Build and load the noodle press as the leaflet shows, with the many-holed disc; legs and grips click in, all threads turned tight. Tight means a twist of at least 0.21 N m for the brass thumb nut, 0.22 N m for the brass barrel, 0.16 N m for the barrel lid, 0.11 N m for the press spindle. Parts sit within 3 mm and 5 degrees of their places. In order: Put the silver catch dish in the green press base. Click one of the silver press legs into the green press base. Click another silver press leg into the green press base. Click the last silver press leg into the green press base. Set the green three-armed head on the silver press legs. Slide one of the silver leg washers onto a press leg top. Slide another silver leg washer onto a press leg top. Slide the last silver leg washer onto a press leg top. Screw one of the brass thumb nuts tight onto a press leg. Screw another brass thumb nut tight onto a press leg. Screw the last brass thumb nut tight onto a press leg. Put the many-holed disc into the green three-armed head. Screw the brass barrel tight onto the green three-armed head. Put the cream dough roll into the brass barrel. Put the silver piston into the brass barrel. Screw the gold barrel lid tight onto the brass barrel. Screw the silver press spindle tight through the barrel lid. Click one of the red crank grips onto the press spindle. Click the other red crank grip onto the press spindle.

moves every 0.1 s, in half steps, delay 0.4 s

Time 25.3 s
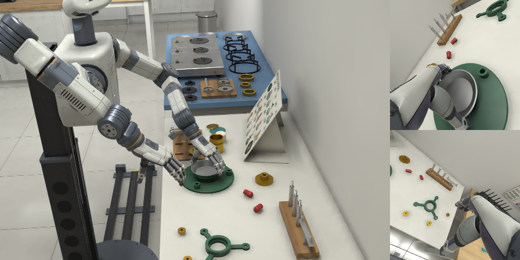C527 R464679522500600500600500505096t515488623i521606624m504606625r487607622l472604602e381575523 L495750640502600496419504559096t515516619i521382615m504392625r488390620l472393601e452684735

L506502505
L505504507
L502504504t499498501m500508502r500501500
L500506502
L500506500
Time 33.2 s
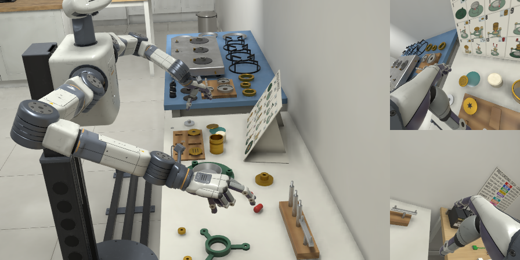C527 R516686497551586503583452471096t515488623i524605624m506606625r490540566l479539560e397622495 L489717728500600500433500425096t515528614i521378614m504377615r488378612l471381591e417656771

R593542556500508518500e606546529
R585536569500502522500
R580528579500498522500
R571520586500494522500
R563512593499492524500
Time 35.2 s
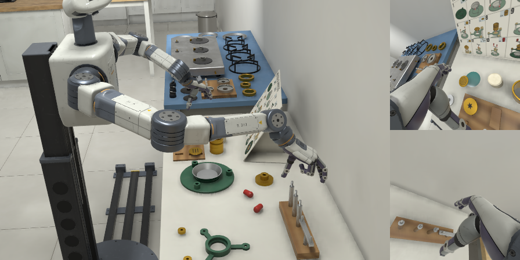C527 R573702556500600500598500479096t515488623i524605624m506606625r490540566l479539560e472645529 L489717728500600500433500425096t515528614i521378614m504377615r488378612l471381591e418656771

R500520502t500513501i500487500m500488500
R500520500t500512500i500489500m500488500
R500520500t500513500i500488500m500488500
R500520500500500502500t500512500i500488500m500488500
R500522500t500512500i500488500m500488500
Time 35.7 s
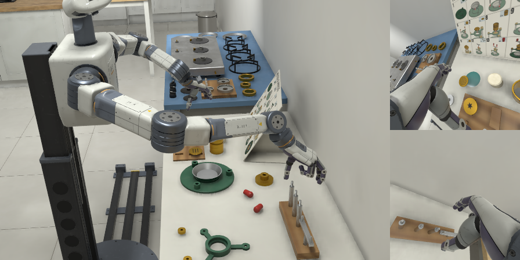C527 R572705556500600500598500479081t515498624i524592626m506596625r490540566l479539560e472646530 L489717728500600500433500425096t515528614i521378614m504377615r488378612l471381591e417656771

R500522500t500511500i500495500m500488500
R500522500t500510500i500495500m500493500
R500520498t500502500i500496500m500495500
R500520500t500503500m500497500
R500518500t500503499m500497499
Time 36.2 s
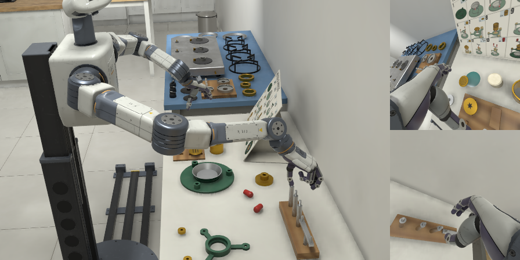C527 R572710556499600500598501479046t515515624i524575626m506578625r490540566l479539560e472648531 L489717728500600500433500425096t515528614i521378614m504377615r488378612l471381591e417656771

R500518502502498500500t501512498i499494499m500493498r500501498l500500498
R500516500t500503500i500498500m500498500r500501500l501500500
R500516500500500500500t500498501i500501500m500501501r500500501
R500514500l500500501
R500512500
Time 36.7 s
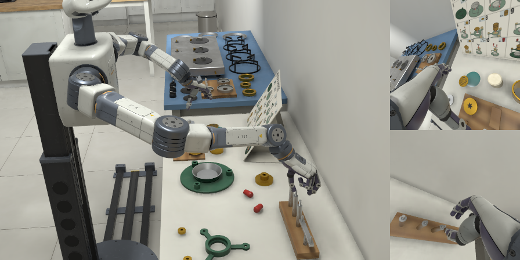C527 R572716556499600500598501479032t515523624i524570626m506570625r490540566l479539560e472651532 L489717728500600500433500425096t515528614i521378614m504377615r488378612l471381591e417656771

R500510500t500499500
R500506500
hold
hold
R498514500
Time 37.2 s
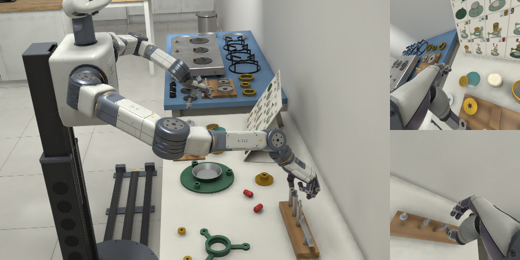C527 R572720556499600500598501479032t515524625i524570625m506570625r490540566l478539560e472653533 L489717728500600500433500425096t515528614i521378614m504377615r488378612l471381591e417656771

R498528500500502498500
R498550500e503516510
R500564500
R500554502
R500536500
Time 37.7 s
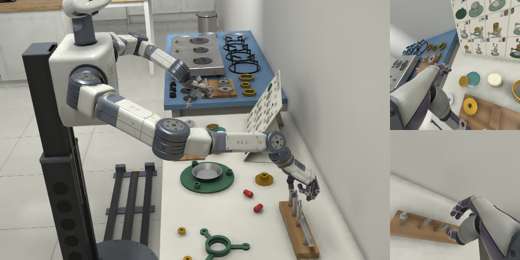C527 R572721556499600500598501480032t515524625i524570625m506570625r490540566l478539560e472654533 L489717728500600500433500425096t515528614i521378614m504377615r488378612l471381591e417656771

R500518500
R498514502
hold
hold
hold
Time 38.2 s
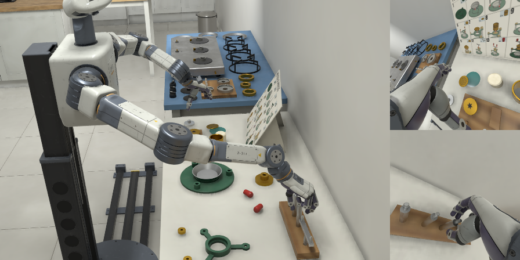C527 R572734556500600500598500479032t515524625i524570625m506570625r490540566l478539560e473659537 L489717728500600500433500425096t515528614i521378614m504377615r488378612l471381591e418656771

Rt500506500i500495500m500495500
hold
Ri500495500m500495500
Rt500505500i500495500m500494500
Rt500504500i500495500m500495500
Rt500504500i500495500m500494500
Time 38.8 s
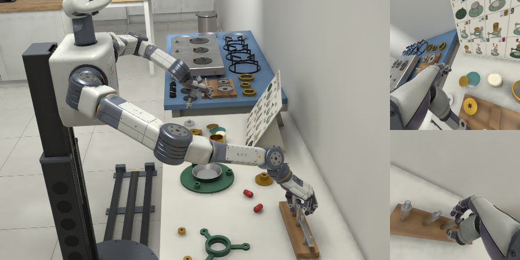C527 R572736556500600500598500479030t515524625i524569625m506569626r490540566l478539560e473660537 L489717728500600500433500425096t515528614i521378614m504377615r488378612l471381591e417656771

Rt500505500i500494500m500494500
Rt500505500i500495500m500494500
Rt500500499i500494500m500499500
Rt500503499i500497500m500498499
Rt500511497i499496498m500495497r500500499l501500499
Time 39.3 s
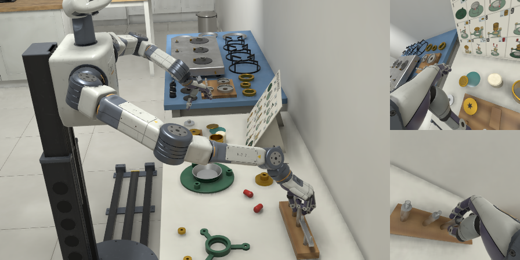C527 R572736556500600500598500479014t515532625i524561626m506560626r490540566l478539560e473660537 L489717728500600500433500425096t515528614i521378614m504377615r488378612l471381591e417656771

Rt501519494i498494497m500491496r500500497l501500497
hold
Rt501516495r500500497
Rr500500497l501500497
hold
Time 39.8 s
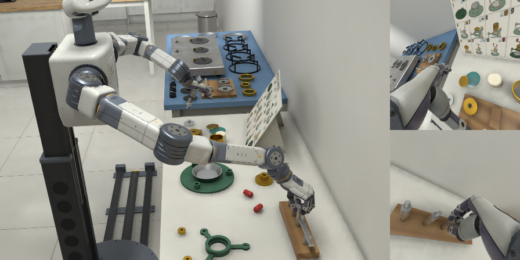C527 R572736556500600500598500479010t515532625i524556626m506558626r490540566l478539560e473660537 L489717728500600500433500425096t515528614i521378614m504377615r488378612l471381591e417656771

Rr500500497
Rr500500497l500500498
hold
R500486500r500501497l500501498
R500462500
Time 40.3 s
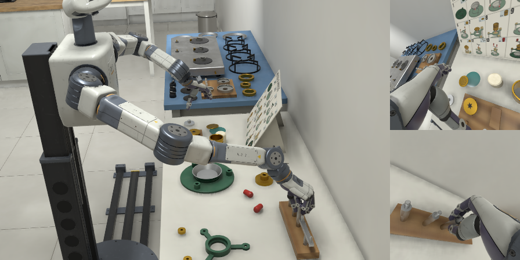C527 R572736556500600500598500479008t515534625i524556625m507558626r490540561l479539555e473660537 L489717728500600500433500425096t515528614i521378614m504377615r488378612l471381591e417656771

R489440509t501516495m499491496
R463432528t501515495r500501499l500501499
R435440547t502517494i498492497m499490495e475464449
R409460567t502519494i498491497m500489495r500501499
R393476579500498502500t502521492i498490496m500488494r499501499l500501499
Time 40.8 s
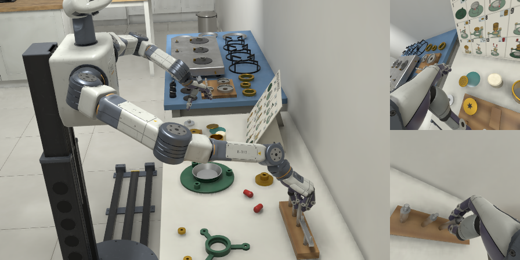C527 R572732556500600500598500479008t515535625i524556625m507558626r490540558l479540552e473658536 L489717728500600500433500425096t515528614i521378614m504377615r488378612l471381591e417656771

R389486585
R389490585r499501499
R386492587r500501499e493504493
R386492587e504502504
R389494585
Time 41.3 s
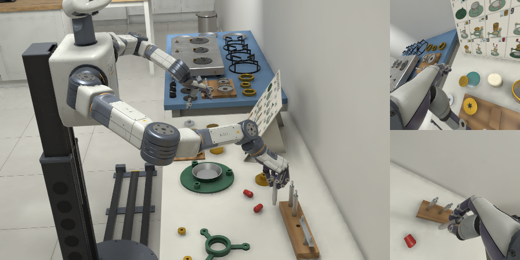C527 R550719572501600500598499479007t516535625i524556625m507558626r490542556l478542551e465652524 L489717728500600500433500425096t515528614i521378614m504377615r488378612l471381591e417656771

R388498587
R386500587
R389502585500498502500e529528545
R389506583e534534562
R402514576e531542568
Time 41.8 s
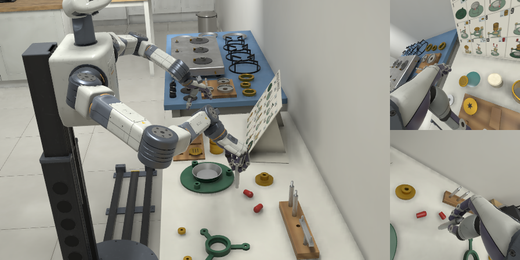C527 R520716595501600500598499479007t516535625i524556625m507558626r490543556l478542551e464653522 L489717728500600500433500425096t515528614i521378614m504377615r488378612l471381591e417656771

R415528565e523548569
R439540546e512542554
R470548521
R491540505
R500520500
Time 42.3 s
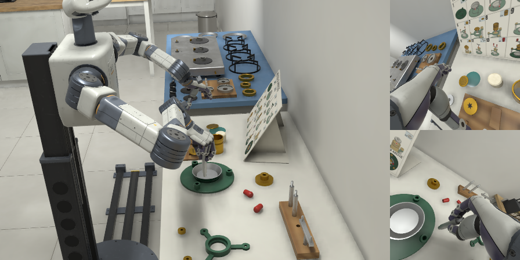C527 R492718616501600500598499480007t516535625i524556625m507558626r490543556l478542551e471662536 L489717728500600500433500425096t515528614i521378614m504377615r488378612l471381591e418656771

hold
hold
hold
hold
hold
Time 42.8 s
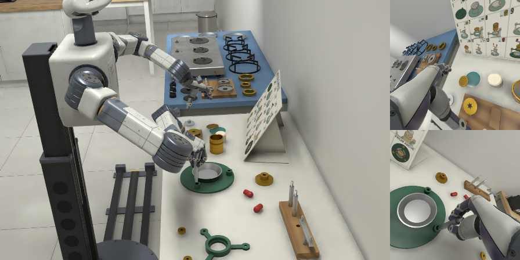C527 R486727620500600500598500480007t516535625i524556625m507558626r490543556l478542551e472670543 L489717728500600500433500425096t515528614i521378614m504377615r488378612l471381591e418656771

R500500502492500495500
R499502506487500493500
R499504506490500495500
R500506502
R500508498
R500506498
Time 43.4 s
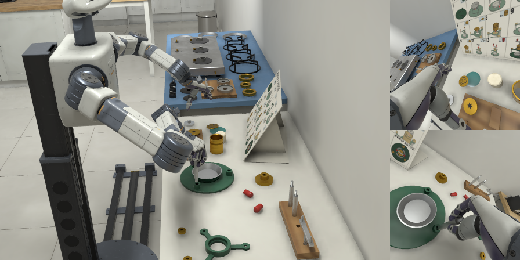C527 R486727620501600498598498480007t516535625i524556625m507558626r490543556l478542551e472670544 L489717728500600500433500425096t515528614i521378614m504377615r488378612l471381591e417656771

R500506500
R500506502
R500508502
R500510500
R500498500
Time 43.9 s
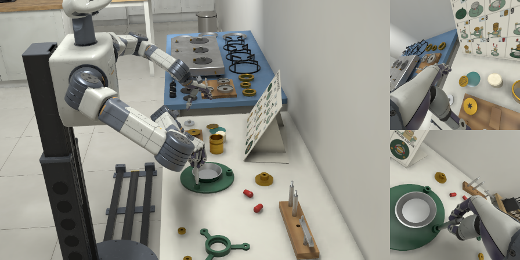C527 R486729621503600494598495480007t516535625i524556625m507558626r490543556l478542551e473672547 L489717728500600500433500425096t515528614i521378614m504377615r488378612l471381591e417656771

R500498498i498492497
hold
hold
R498500500
hold
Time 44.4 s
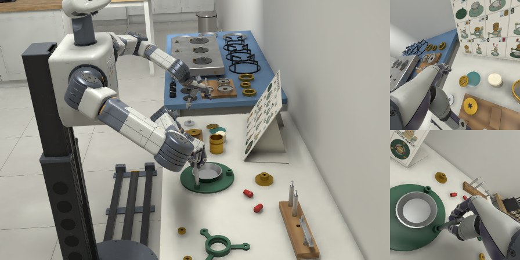C527 R486730621504600494598495480007t516535625i524556625m507557626r490543556l478542551e473672547 L489717728500600500433500425096t515528614i521378614m504377615r488378612l471381591e417656771

hold
R500496500
R500492500498500500500
R500490500
R500490502
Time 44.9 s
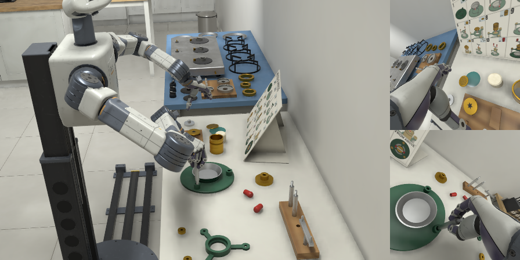C527 R486730621504600494598495480007t516535624i524556625m507557626r490543556l478542551e473672547 L489717728500600500433500425096t515528614i521378614m504377615r488378612l471381591e417656771

hold
hold
hold
R500498500498500500500
R500498502494500495500
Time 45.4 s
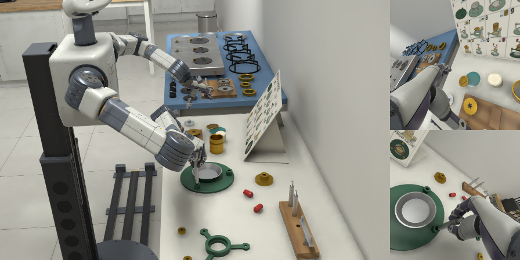C527 R486728621504600493598495480007t516535624i524556625m507558626r490543556l478542551e473672548 L489717728500600500433500425096t515528614i521378614m504377615r488378612l471381591e417656771

R500500502494500495500
R498502502
R498504500
R500506498
R500508498
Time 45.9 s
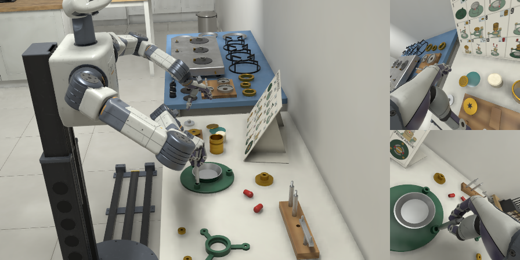C527 R486728621506599491598493480007t516535624i524556625m507557626r490543556l478542551e473672549 L489717728500600500433500425096t515528614i521378614m504377615r488378612l471381591e417656771

R500508500
R500506502
R500508500
R500512500
R500498500
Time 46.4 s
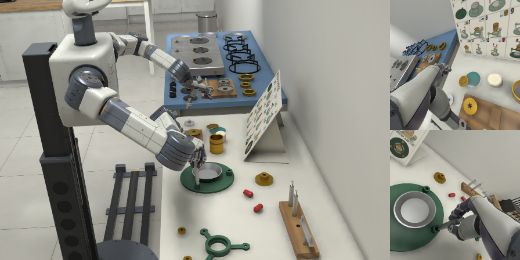C527 R486730621506599490598493480007t516535624i524556625m507557626r490543556l478542551e473673549 L489717728500600500433500425096t515528614i521378614m504377615r488378612l471381591e417656771

hold
hold
hold
Rt503521493
hold
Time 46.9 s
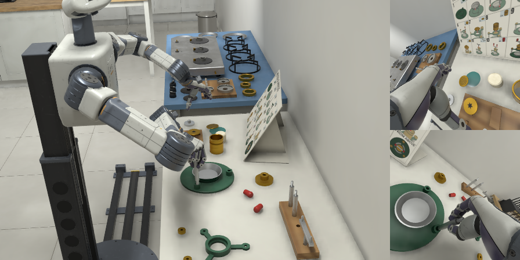C527 R486730621506599490598492480007t516535624i524556625m507558626r490543556l478542551e473673550 L489717728500600500433500425096t515528614i521378614m504377615r488378612l471381591e417656771

hold
R500494500498500500500
R500492498
R500490498
R500492498
